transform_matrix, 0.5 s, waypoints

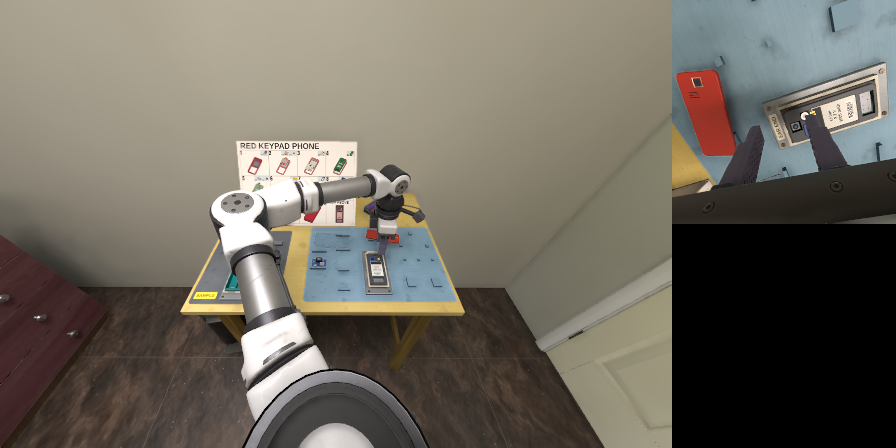R 720 -141 61, -6 1 -100, -99 9 6, 45. Base. Head 0 43. Camera 253 0 585, 73 0 -68, 0 -100 0
matrix: -0.094 -0.994 -0.061 0.720 -0.996 0.094 0.006 -0.141 -0.001 0.061 -0.998 0.061; gripper: 0.045
base: 0.000 0.000 0.000
head: 0.000 0.751

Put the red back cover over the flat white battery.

matrix: -0.238 -0.962 -0.136 0.814 -0.971 0.235 0.038 -0.167 -0.004 0.141 -0.990 0.042; gripper: 0.061
